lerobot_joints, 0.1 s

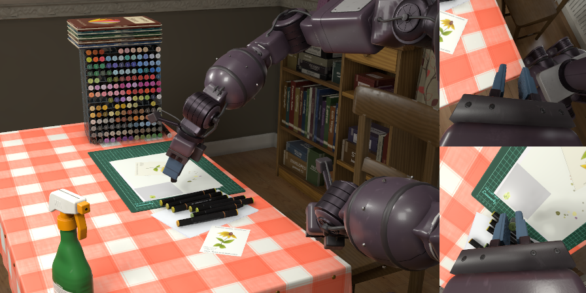R joints 24 82 -39 98 -129 55 -106, 545 -568 76, 33 -26 -91, -63 -78 0, 14. L joints 72 31 -86 103 103 -36 126, 410 -116 97, -38 -67 -64, -87 50 0, 25. Torso joints 219. Camera 1038 695 622, -41 -85 -34, -90 44 1
{"right_j1.pos": 23.7, "right_j2.pos": 81.9, "right_j3.pos": -39.5, "right_j4.pos": 97.7, "right_j5.pos": -129.1, "right_j6.pos": 54.7, "right_j7.pos": -106.0, "right_grip.pos": 15, "left_j1.pos": 71.6, "left_j2.pos": 31.1, "left_j3.pos": -86.4, "left_j4.pos": 102.6, "left_j5.pos": 102.7, "left_j6.pos": -36.0, "left_j7.pos": 125.6, "left_grip.pos": 27, "t1.pos": 219.2}

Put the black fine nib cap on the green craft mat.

{"right_j1.pos": 26.1, "right_j2.pos": 80.6, "right_j3.pos": -40.2, "right_j4.pos": 88.8, "right_j5.pos": -124.6, "right_j6.pos": 51.6, "right_j7.pos": -114.3, "right_grip.pos": 0, "left_j1.pos": 71.6, "left_j2.pos": 31.1, "left_j3.pos": -86.4, "left_j4.pos": 102.6, "left_j5.pos": 102.8, "left_j6.pos": -36.1, "left_j7.pos": 125.6, "left_grip.pos": 27, "t1.pos": 219.2}
